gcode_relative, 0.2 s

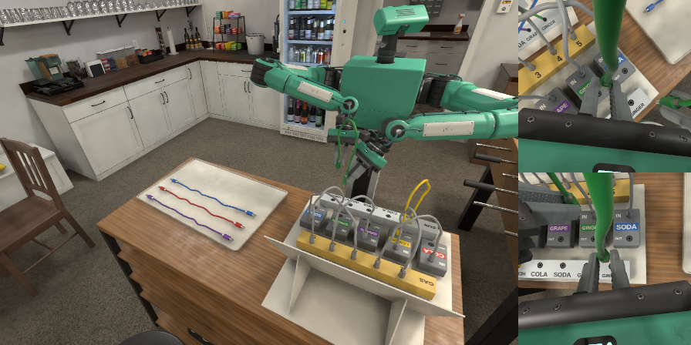R 559 -37 230, 61 10 -79, 15 -99 0, 16. L 639 19 229, 40 -46 -79, -77 -64 -1, 16. Base. Camera 1407 130 775, -70 -43 -57, -49 87 -5

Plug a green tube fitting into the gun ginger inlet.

T1 G91 G1 X0.1 Y0.9 Z-40.1 A-0.1 B0.1 C-0.1 S0.0
T2 G91 G1 X1.1 Y0.6 Z-41.0 A0.4 B0.3 C-0.5 S0.0
